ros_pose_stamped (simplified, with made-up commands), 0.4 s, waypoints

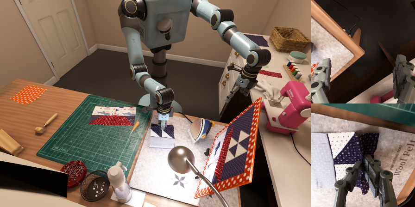R 549 -303 23, 1 0 -100, -86 51 -1, 2. L 660 64 172, -4 0 -100, 0 100 0, 104. Camera 958 -592 704, -61 36 -71, 49 87 2
right_pose: {position: {x: 0.5489, y: -0.3033, z: 0.0233}, orientation: {x: -0.497, y: 0.868, z: -0.003, w: 0.003}}
right_gripper: {position: 0.0024}
left_pose: {position: {x: 0.6598, y: 0.0644, z: 0.1715}, orientation: {x: 0.000, y: -1.000, z: -0.002, w: 0.018}}
left_gripper: {position: 0.1040}

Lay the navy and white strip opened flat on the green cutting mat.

right_pose: {position: {x: 0.6035, y: -0.3396, z: 0.1601}, orientation: {x: -0.506, y: 0.850, z: -0.122, w: 0.077}}
right_gripper: {position: 0.0000}
left_pose: {position: {x: 0.6595, y: 0.0645, z: 0.1718}, orientation: {x: 0.000, y: -1.000, z: -0.002, w: 0.018}}
